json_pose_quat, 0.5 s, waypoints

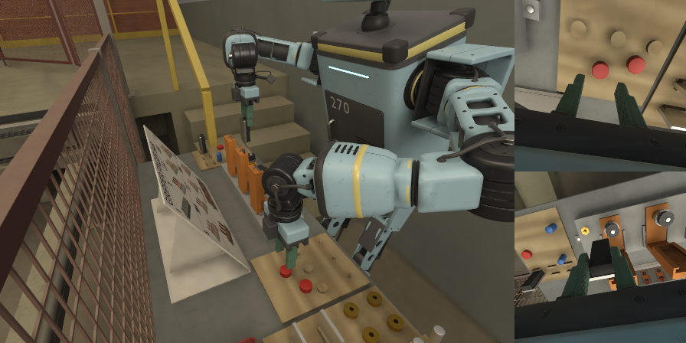R 372 -188 208, 0 0 -100, 0 100 0, 29. L 475 270 65, -1 1 -100, 1 100 1, 42. Base. Camera 683 643 546, -32 -79 -52, -92 40 -4
{"right": {"position": [0.372, -0.188, 0.208], "rotation": [0.002, 0.001, 1.000, 0.000], "gripper": 0.029}, "left": {"position": [0.475, 0.270, 0.065], "rotation": [0.003, -0.006, -1.000, -0.003], "gripper": 0.042}, "base": [0.000, 0.000, 0.000]}

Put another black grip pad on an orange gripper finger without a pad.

{"right": {"position": [0.427, -0.052, 0.257], "rotation": [0.000, -0.003, 1.000, 0.000], "gripper": 0.000}, "left": {"position": [0.474, 0.270, 0.064], "rotation": [0.004, -0.006, -1.000, -0.003]}}
